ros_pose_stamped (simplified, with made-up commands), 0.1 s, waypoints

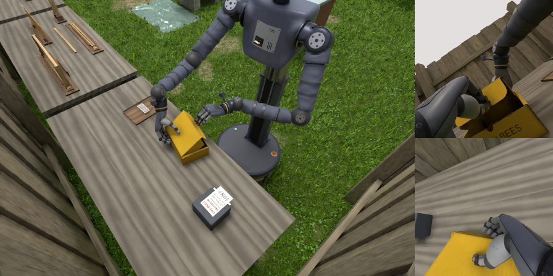R 663 -103 87, -12 84 -53, 74 -28 -61, 55, tips 16 11 125, 21 82 125, 4 82 125, -13 79 122, -28 81 110. L 525 -67 118, 75 -29 -59, -55 21 -80, 0, tips 14 -41 124, 21 -48 125, 5 -49 124, -13 -51 122, -28 -53 110. Base. Camera 1095 489 1005, -46 -40 -79, -66 75 1
right_pose: {position: {x: 0.6634, y: -0.1029, z: 0.0866}, orientation: {x: -0.785, y: -0.383, z: -0.148, w: 0.464}}
right_gripper: {position: 0.0555}
right_thumb: {thumb_x: 0.0155, thumb_y: 0.0112, thumb_z: 0.1247}
right_index: {index_x: 0.0212, index_y: 0.0816, index_z: 0.1250}
right_middle: {middle_x: 0.0039, middle_y: 0.0818, middle_z: 0.1253}
right_ring: {ring_x: -0.0127, ring_y: 0.0791, ring_z: 0.1217}
right_little: {little_x: -0.0284, little_y: 0.0813, little_z: 0.1098}
left_pose: {position: {x: 0.5250, y: -0.0666, z: 0.1178}, orientation: {x: -0.506, y: 0.735, z: -0.371, w: 0.256}}
left_gripper: {position: 0.0000}
left_thumb: {thumb_x: 0.0135, thumb_y: -0.0407, thumb_z: 0.1245}
left_index: {index_x: 0.0210, index_y: -0.0480, index_z: 0.1248}
left_middle: {middle_x: 0.0045, middle_y: -0.0485, middle_z: 0.1241}
left_ring: {ring_x: -0.0126, ring_y: -0.0510, ring_z: 0.1217}
left_little: {little_x: -0.0276, little_y: -0.0531, little_z: 0.1095}
base: {forward: 0.0000, left: 0.0000, turn_left: 0.000}

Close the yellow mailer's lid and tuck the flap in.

right_pose: {position: {x: 0.6623, y: -0.1021, z: 0.0862}, orientation: {x: -0.786, y: -0.377, z: -0.146, w: 0.467}}
right_gripper: {position: 0.0546}
right_thumb: {thumb_x: 0.0140, thumb_y: 0.0127, thumb_z: 0.1250}
right_index: {index_x: 0.0211, index_y: 0.0818, index_z: 0.1250}
right_middle: {middle_x: 0.0040, middle_y: 0.0821, middle_z: 0.1253}
right_ring: {ring_x: -0.0127, ring_y: 0.0777, ring_z: 0.1217}
right_little: {little_x: -0.0294, little_y: 0.0813, little_z: 0.1098}
left_pose: {position: {x: 0.5144, y: -0.0615, z: 0.1422}, orientation: {x: -0.521, y: 0.754, z: -0.331, w: 0.223}}
left_thumb: {thumb_x: 0.0155, thumb_y: -0.0527, thumb_z: 0.1204}
left_index: {index_x: 0.0200, index_y: -0.0430, index_z: 0.1227}
left_middle: {middle_x: 0.0046, middle_y: -0.0477, middle_z: 0.1242}
left_ring: {ring_x: -0.0126, ring_y: -0.0470, ring_z: 0.1217}
left_little: {little_x: -0.0276, little_y: -0.0501, little_z: 0.1095}
base: {forward: -0.0006, left: 0.0000, turn_left: 0.000}
